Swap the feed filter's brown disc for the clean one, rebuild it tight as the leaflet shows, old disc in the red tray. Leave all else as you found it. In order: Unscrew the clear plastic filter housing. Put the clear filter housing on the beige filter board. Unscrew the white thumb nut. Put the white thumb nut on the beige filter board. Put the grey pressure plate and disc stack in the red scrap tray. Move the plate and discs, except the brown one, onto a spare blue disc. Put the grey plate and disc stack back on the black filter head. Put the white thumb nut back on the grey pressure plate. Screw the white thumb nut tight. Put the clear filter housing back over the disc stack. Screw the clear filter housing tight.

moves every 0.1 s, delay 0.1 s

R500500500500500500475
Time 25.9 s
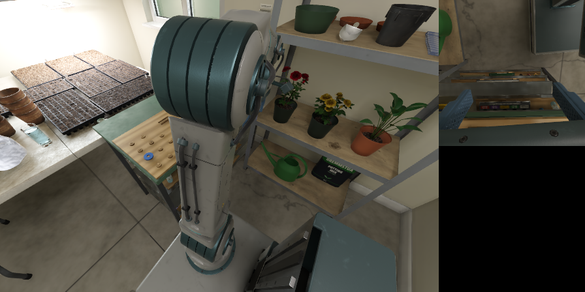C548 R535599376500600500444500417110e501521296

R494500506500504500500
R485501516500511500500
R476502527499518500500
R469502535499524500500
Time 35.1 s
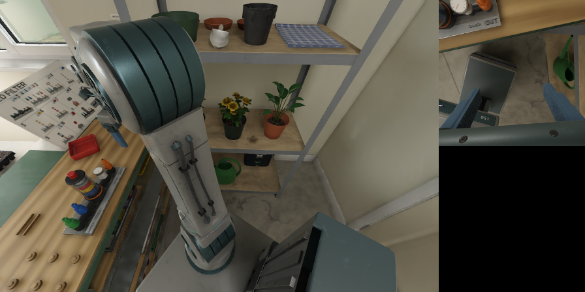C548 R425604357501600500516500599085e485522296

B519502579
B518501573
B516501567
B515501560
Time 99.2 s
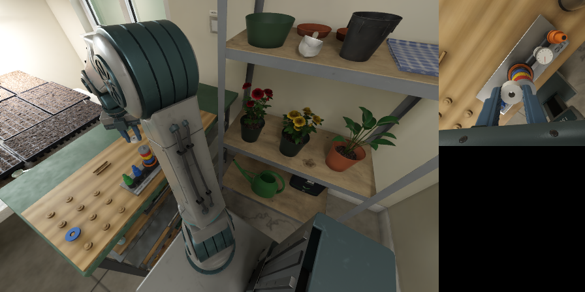C548 R418614365500600500596500527028e479525309

R457508522500498500500
R461514522
R469524518500498501500
R477534513
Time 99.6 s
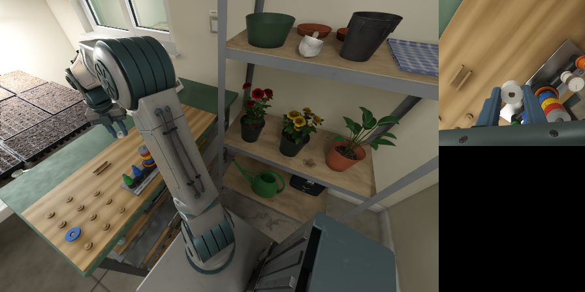C548 R401620374501600499595500530028e468533323

R487543507501498501500
R495548503
R500547501500499500500
R501542500500499500500
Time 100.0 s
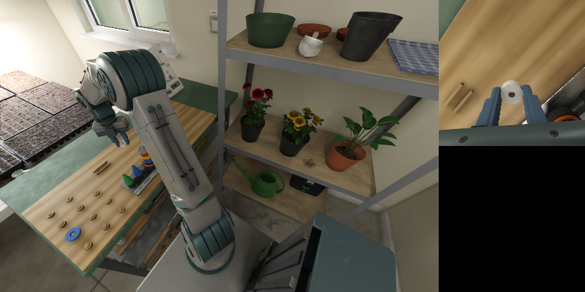C548 R397640376500600500595500532028e461540330

R501532500
R500522499
R500514500
R500509500
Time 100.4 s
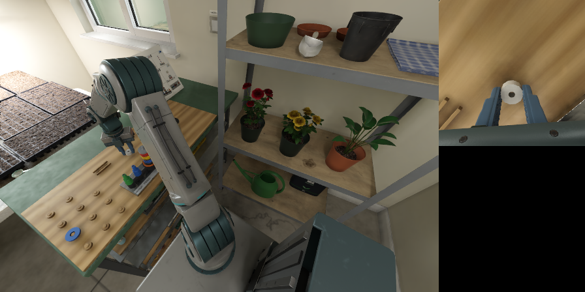C548 R398651375500600500595500532028e459543334

R500504500
hold
R500500500
hold
R500500500500500500528
hold
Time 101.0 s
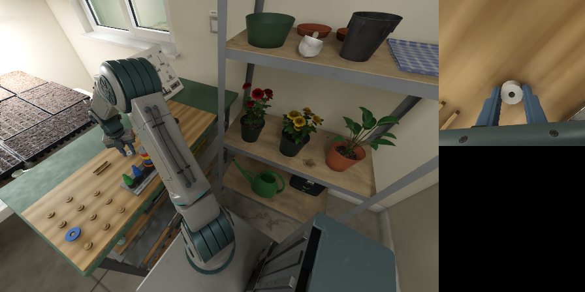C548 R397652375500600500595500533028e458544334

hold
hold
R501498500
R501486500500504500500
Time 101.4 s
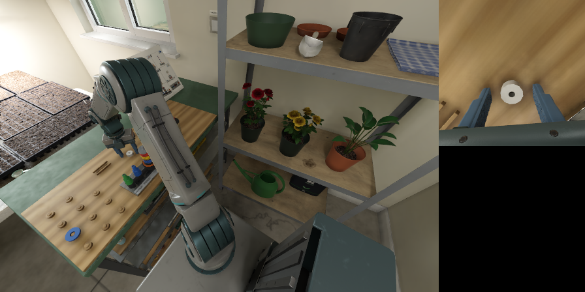C548 R397652375500600500595500533056e458543334

R500472500500511500500
R500460500500527500500
R500453499500543500500
R500449499500551500500
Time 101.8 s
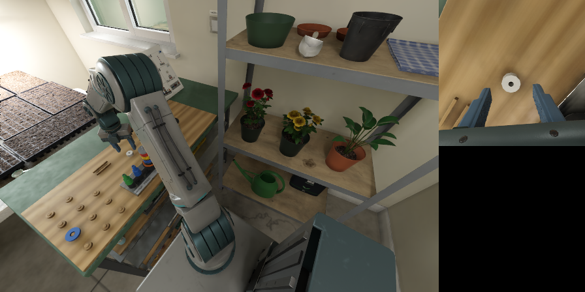C548 R398639375500600500600500504056e461538327

R502449498500553500500
R509453495500552500500
R518459490500550500500
R529470485500550500500
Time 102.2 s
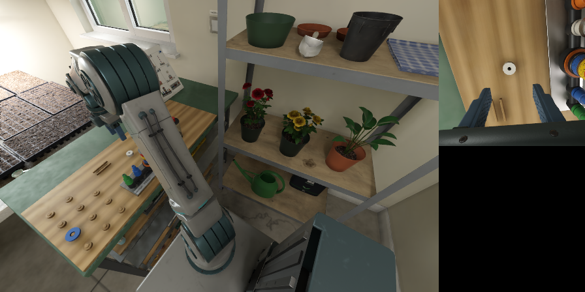C548 R400617374499600500573500432056e465531316

R537481480500551500500
R542490477500552500500
R544496477500552499500
R540504479499547499500
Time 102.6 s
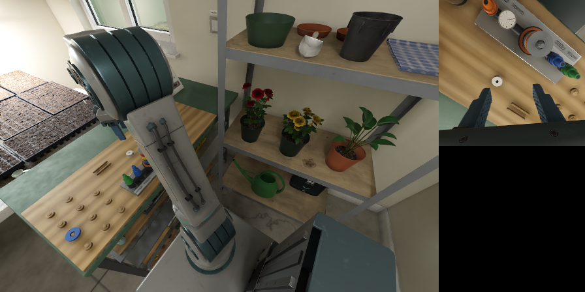C548 R417610365499600501505501400056e477524303

R532512483499542500500
R519523490500538500500
R508533496500532499500
R502541499500519499500
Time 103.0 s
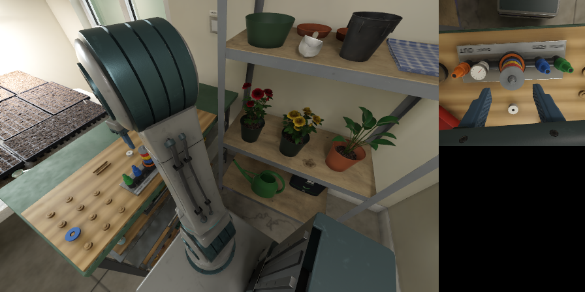C548 R428617359499600500446500416056e481522299

R500542500
R500533500
R499521500
R500510500
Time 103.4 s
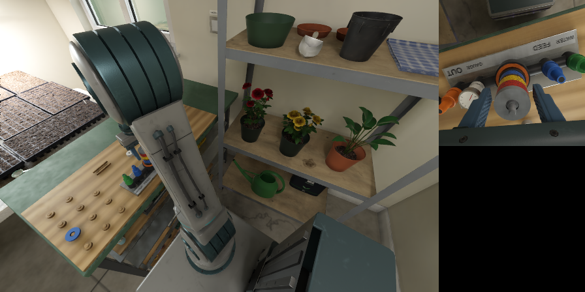C548 R428633359500600500437500422056e476524304

hold
hold
hold
R500500500500500500460
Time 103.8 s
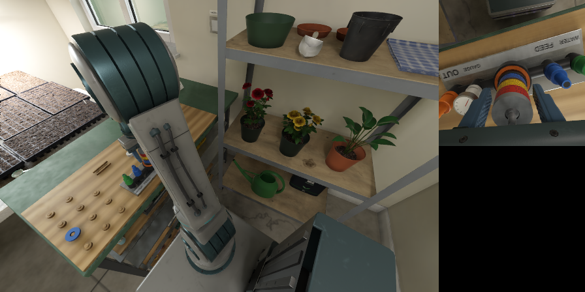C548 R428634359500600500437500422056e476524304

R500500500500500500460
R500500500500500500460
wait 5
R500487500
R500473500
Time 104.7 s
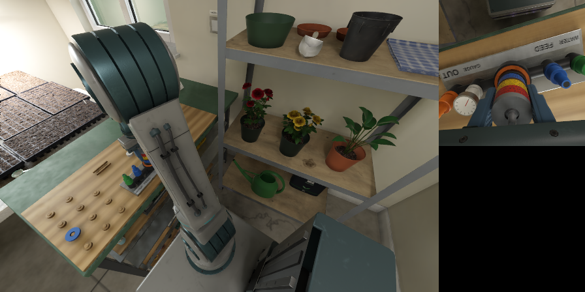C548 R429634359500600500437500422041e477524303

R500462500
R500458501
R499464504
R498474511
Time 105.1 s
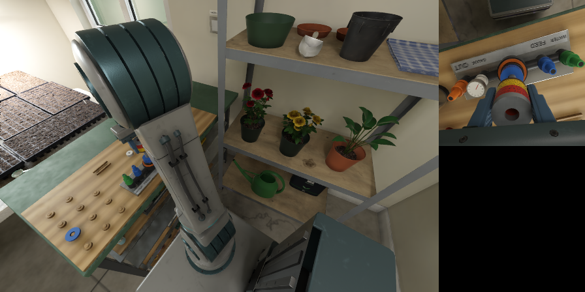C548 R428617359500600501437500422041e482522298

R495485526
R492493539
R490499548
R489502551
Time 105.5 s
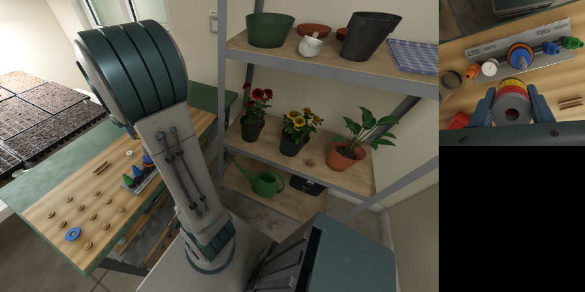C548 R426612372500600500437500422041e475525307

R489503551
R489503551
R489503551
R489503551
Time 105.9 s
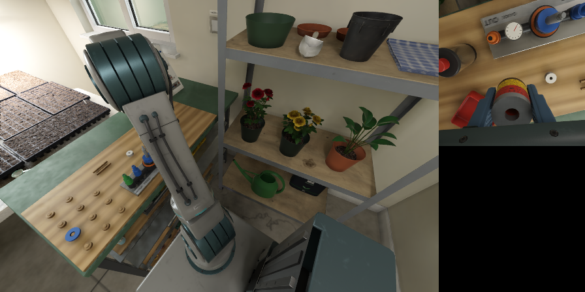C548 R421613394500600500437500422041e465534324

R489505551
R489508550
R490516547
R491524543
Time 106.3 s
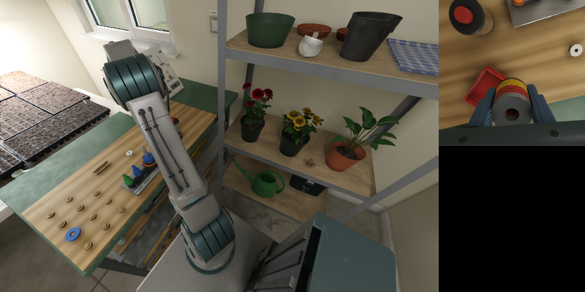C548 R416616416500600500437500422041e458549341

R492532536
R493535529
R495530520
R497521513
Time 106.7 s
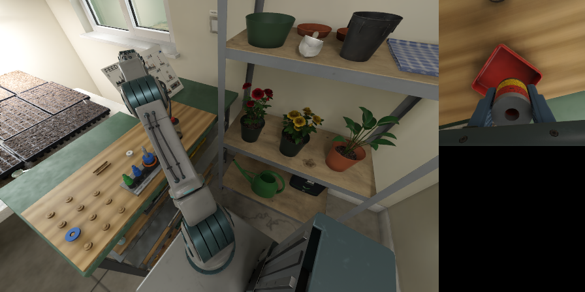C548 R413630431500600500437500422041e454565353

R498510507
hold
R500500500
hold
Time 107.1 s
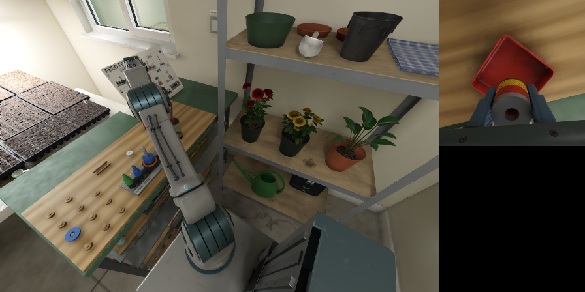C548 R413634434500600500437500422041e453568355

hold
R500501500
R500511500
R500522500
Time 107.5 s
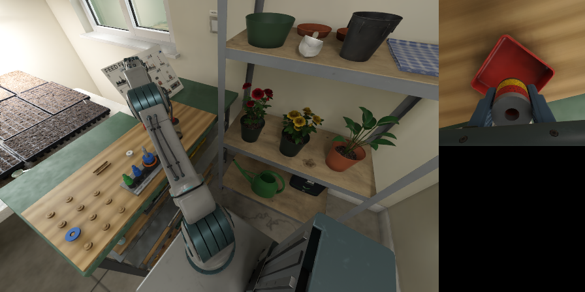C548 R413636434500600500437500422041e453568355

R500530500
R500531500
R500525500
R500515500
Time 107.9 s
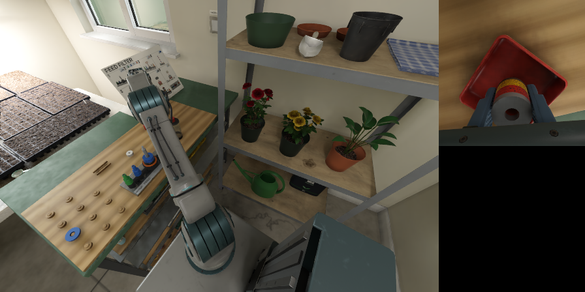C548 R413648433500600500437500422041e452571356

R500509499
R500507500
R500504500
hold
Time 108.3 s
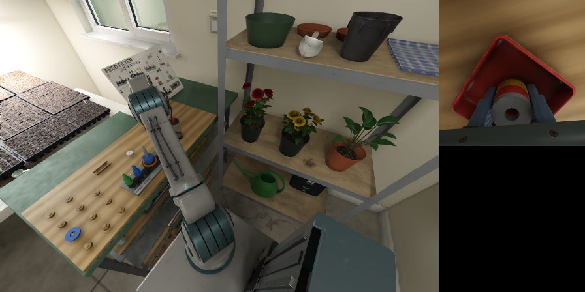C548 R413652433500600500437500422041e452572357

hold
hold
R500500500500500500510
R500500500500500500509
hold
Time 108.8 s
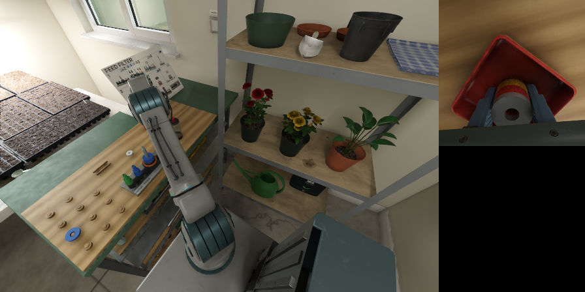C548 R413652433500600500437500422051e452572357

hold
R500499500
R501497500
R501495499
hold
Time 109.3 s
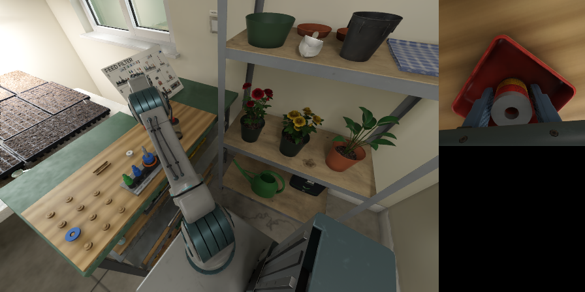C548 R413651433500600500437500422050e452571356

R500499500
hold
R500500500
R500500500500500500460
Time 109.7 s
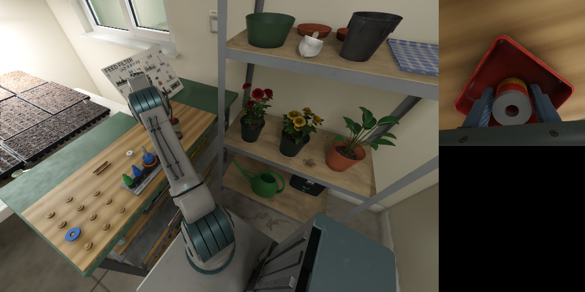C548 R413650433500600500437500422050e452571356

R500500500500500500460
R500500500500500500460
hold
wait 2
R500486499
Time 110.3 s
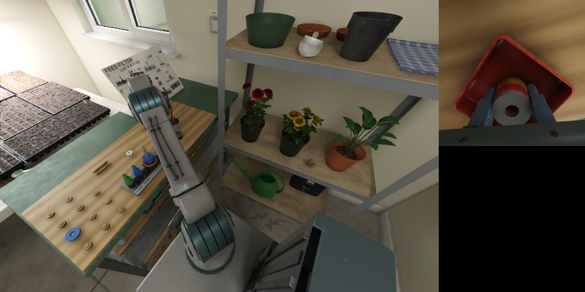C548 R413650434500600500437500422041e452571356

R500473499
R499467495
R498472488
R495482475499499500500
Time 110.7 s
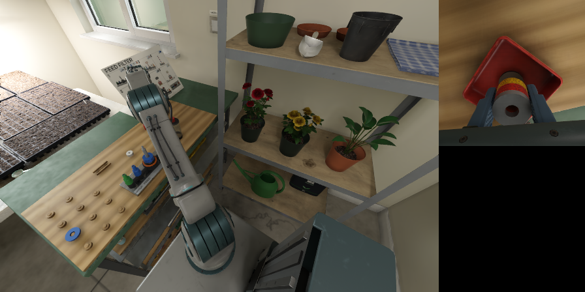C548 R412640432500600501437500422041e453566353

R492491462500498500500
R490496453500498500500e497465465
R489497448500498500500
R489498447499498500500
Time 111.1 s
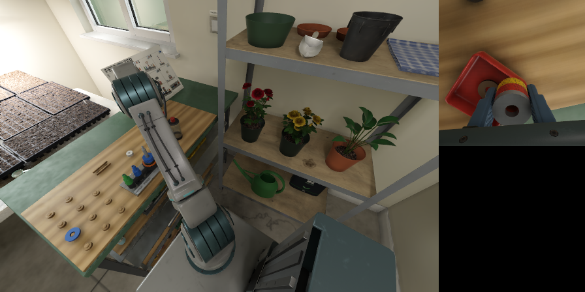C548 R409636415500600500439500421041e452551339

R489498447499498500500
R489498447500498500500
R488497447500498499500
R489497447500498499500
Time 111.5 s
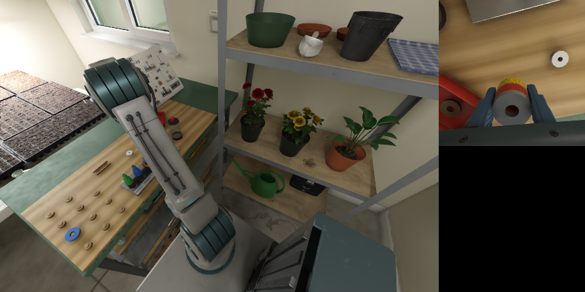C548 R404635392500600501442500419041e454540325

R489498447499498500500
R489498447499498500500
R489498448500498500500
R489498447500498500500
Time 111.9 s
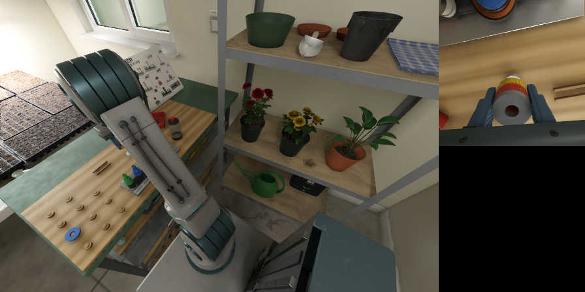C548 R399634368500600500444500417041e456533313

R488498447500498500500
R489498448499498500500
R489498448499498500500
R489498447500498500500
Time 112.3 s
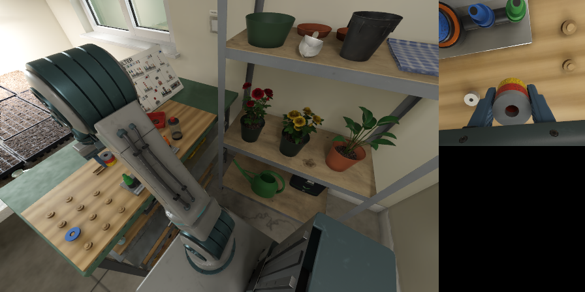C548 R394633345500600500447500415041e459529303

R488498447500497500500
R488498448
R489498448499498500500
R489498447500498500500
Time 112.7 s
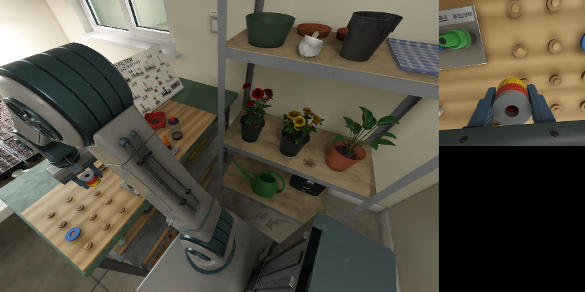C548 R389632322500600500450500414041e460528295

R489498447500498500500
R489498449500498500500
R489498453499498500500
R492499463499498500500
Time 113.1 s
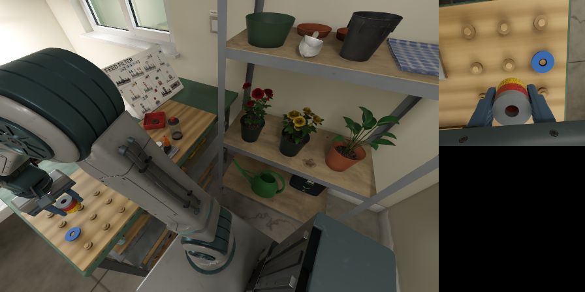C548 R384632299500600501452500412041e459527289

R495499474
R497499486
hold
hold
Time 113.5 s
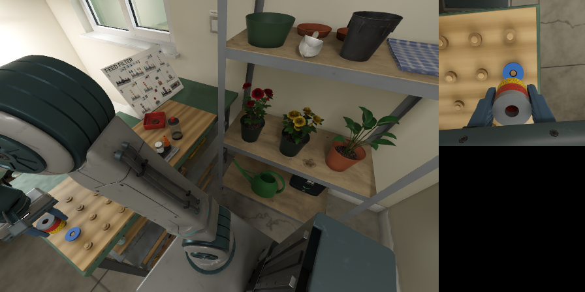C548 R382631290500600500453500411041e458528287

hold
R501511499
R501523499
R500530499
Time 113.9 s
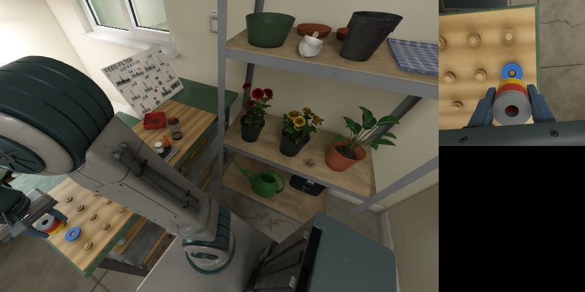C548 R382635289500600500453500412041e456529288

R501531500
R500524500
R500516500
R500509500
